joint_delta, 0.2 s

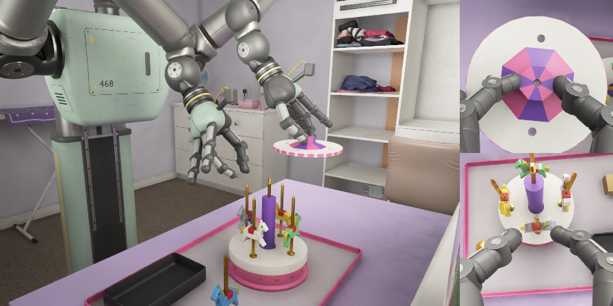R joints 120 1 -113 122 -72 -22 -67, 505 27 193, 63 6 -77, 12 -99 2, 26, tips 0 -23 145, 23 101 131, 0 21 147, -23 101 131. L joints 135 32 -129 129 -66 -13 -81, 548 206 242, 56 14 -81, 17 -98 -5, 26, tips 0 23 145, 23 -87 141, 0 -21 146, -23 -77 145. Torso joints 654. Camera 950 -429 373, -69 68 -23, 70 71 0

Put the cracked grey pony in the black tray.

R500504499502501499498499t500499500i500502498m500500500r500502498 L500499501499499502501485t500490496i500498499m500515495r500500500
